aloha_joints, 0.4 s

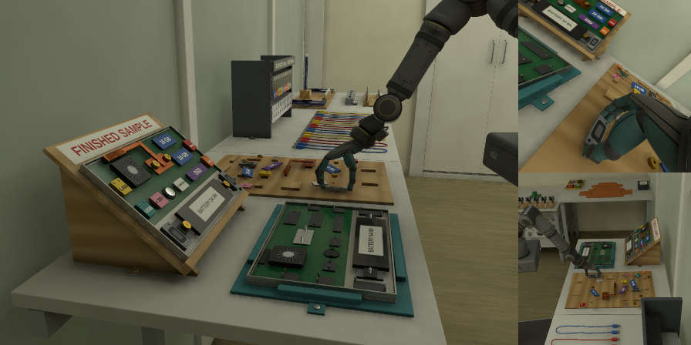R joints 53 51 30 113 -19 -10 -2, 501 -113 783, 5 24 -97, 98 -20 0, 51, tips 13 6 104, 18 70 105, 4 69 105. Torso joints 556. Base. Camera 622 885 1124, 6 -95 -30, -100 -6 -1
[0.918, 0.893, 0.529, 1.968, -0.338, -0.177, -0.043, 0.63, 0.013, 0.006, 0.104, 0.018, 0.070, 0.105, 0.004, 0.069, 0.105, 0.556, 0.000, 0.000, 0.000]

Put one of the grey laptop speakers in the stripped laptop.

[0.917, 0.895, 0.528, 1.966, -0.337, -0.174, -0.042, 0.39, 0.014, 0.031, 0.101, 0.017, 0.055, 0.104, 0.004, 0.062, 0.104, 0.556, 0.000, 0.000, 0.000]
